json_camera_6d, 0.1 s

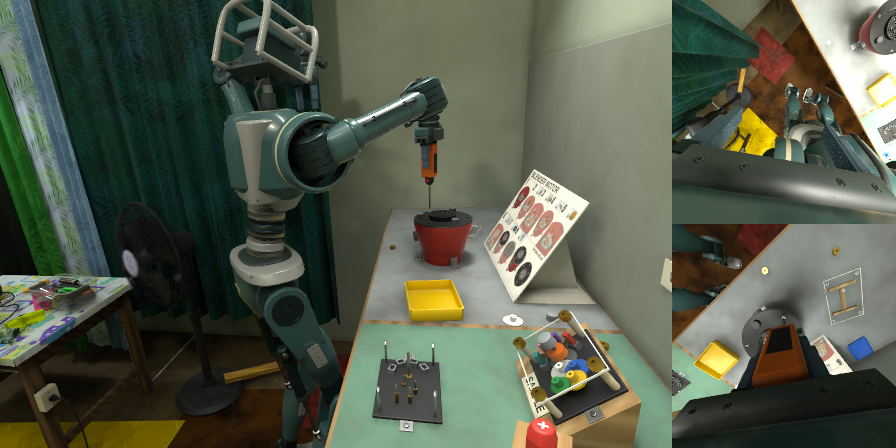R 306 -199 1296, 9 95 30, 59 -29 75, 42. L -97 -404 1347, 8 95 30, 46 24 -86, 110. Base. Camera 541, -8 -95 -30
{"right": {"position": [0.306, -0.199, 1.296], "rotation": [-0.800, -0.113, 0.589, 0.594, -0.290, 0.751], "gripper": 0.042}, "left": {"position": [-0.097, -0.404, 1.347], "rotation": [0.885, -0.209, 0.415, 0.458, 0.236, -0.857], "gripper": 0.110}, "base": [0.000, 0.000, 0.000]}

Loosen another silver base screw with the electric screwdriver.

{"right": {"position": [0.307, -0.192, 1.298], "rotation": [-0.800, -0.113, 0.589, 0.594, -0.290, 0.751], "gripper": 0.032}, "left": {"position": [-0.097, -0.404, 1.346], "rotation": [0.885, -0.209, 0.415, 0.458, 0.236, -0.857], "gripper": 0.110}, "base": [0.000, 0.000, 0.000]}
